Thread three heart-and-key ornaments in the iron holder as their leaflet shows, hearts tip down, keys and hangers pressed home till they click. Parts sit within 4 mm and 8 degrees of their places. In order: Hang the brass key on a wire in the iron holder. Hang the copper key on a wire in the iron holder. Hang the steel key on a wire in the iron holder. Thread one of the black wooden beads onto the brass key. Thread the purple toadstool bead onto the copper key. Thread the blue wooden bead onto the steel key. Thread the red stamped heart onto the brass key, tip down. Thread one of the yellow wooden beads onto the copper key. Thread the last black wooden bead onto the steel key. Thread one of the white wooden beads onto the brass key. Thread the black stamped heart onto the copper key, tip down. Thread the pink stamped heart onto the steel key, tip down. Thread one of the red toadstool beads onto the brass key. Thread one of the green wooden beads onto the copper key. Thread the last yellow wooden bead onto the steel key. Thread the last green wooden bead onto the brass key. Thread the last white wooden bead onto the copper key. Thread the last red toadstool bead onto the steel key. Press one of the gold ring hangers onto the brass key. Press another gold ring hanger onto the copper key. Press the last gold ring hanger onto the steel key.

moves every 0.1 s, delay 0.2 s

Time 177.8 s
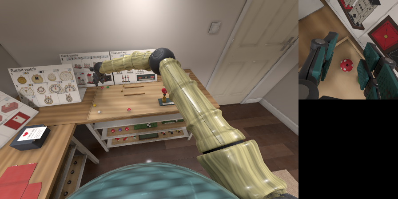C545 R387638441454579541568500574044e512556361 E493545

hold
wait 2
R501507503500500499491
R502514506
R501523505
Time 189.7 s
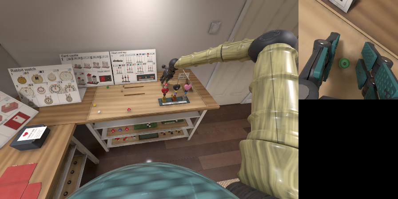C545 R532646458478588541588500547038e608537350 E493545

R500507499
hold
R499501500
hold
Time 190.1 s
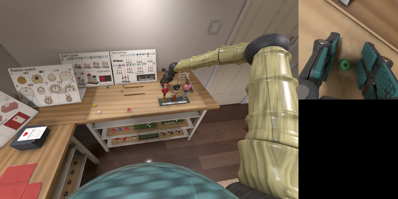C545 R532651458478588542588500547038e607540351 E493545

R499501500500500500477
hold
hold
hold
R500499500
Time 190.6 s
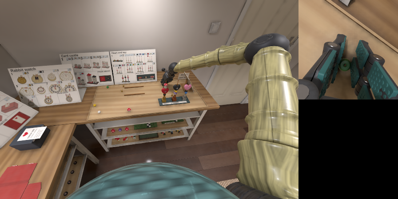C545 R532651458478588542588500547019e607540351 E493545

R500494500500500500494
R500487499
R501475498
R504463496500499500500
R512455490499498500500
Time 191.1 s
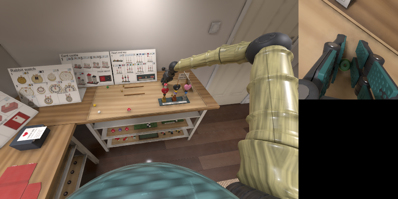C545 R532648457478588542588500547019e608539350 E493545

R520453483499497500500
R526455478499496500500
R530459475498496499500e535482467
R532461473498497499500
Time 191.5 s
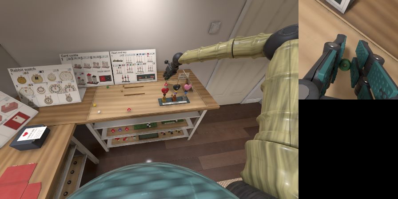C545 R537630453477588541587500549019e617531342 E493545

R531463470498498499500
R529464466499498500500
R524465462499498500500
R515469457499498500500
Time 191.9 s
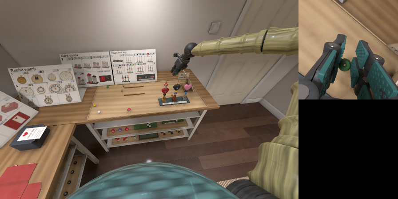C545 R551612441476589539585499553019e632524327 E493545

R506474452499498500500
R495481448499497500500
R486488447500497500500
R481495453500497500500
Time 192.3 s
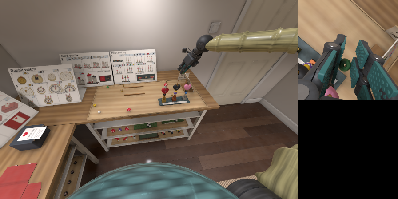C545 R558598423475589539583500555019e647522309 E493545

R480500461500496501500
R484504473
R489506485499498501500
R494504494
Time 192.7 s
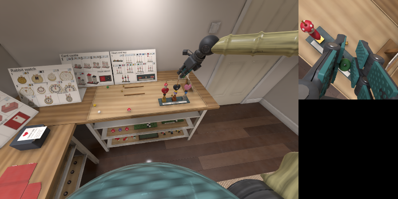C545 R551594402473588539580499559019e653521300 E493545

hold
hold
hold
R497501506
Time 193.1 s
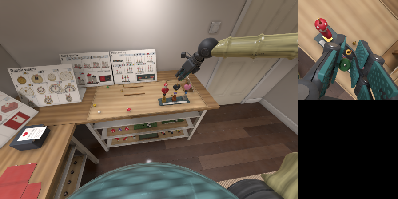C545 R548596398471588537579500561019e653521299 E493545

R495502513500500499500
R494505515
R494507514501500499500
R497507508
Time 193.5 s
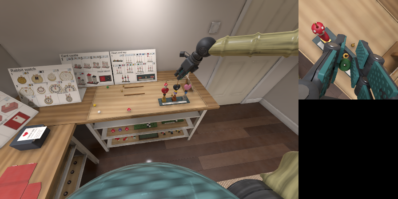C545 R547596402472588537579500561019e651520301 E493545

R499508502
R499508500
R500508500
hold
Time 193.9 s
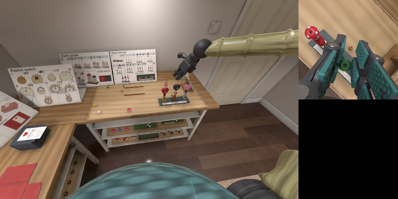C545 R546599405472588538579499561019e648519305 E493545

R500502499
hold
hold
R499507500
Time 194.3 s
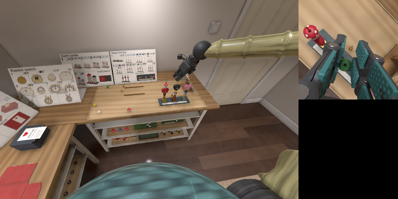C545 R546601405472588538579499561019e649520305 E493545

R499513500
R499517500
R500517500
R500513499
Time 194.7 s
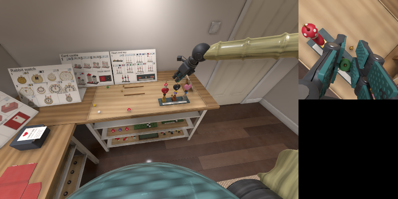C545 R546604405472588538579499561019e648520306 E493545

R499508499500500500519
hold
hold
R500501500
